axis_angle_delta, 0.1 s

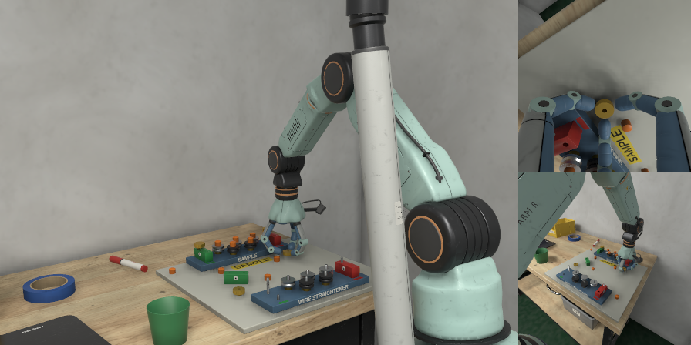R 517 -73 18, -1 0 -100, -53 85 1, 32, tips 0 -24 133, 21 12 132, -21 12 133. Base. Camera -599 803 509, 80 -57 -19, -58 -81 -2

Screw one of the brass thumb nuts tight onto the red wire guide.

position: 0.0 0.0 0.0; gripper: 2.4; thumb: 0.0 0.5 0.0; index: -0.4 -0.2 0.0; middle: 0.4 -0.3 0.0
base: 0.0 0.0 0.0
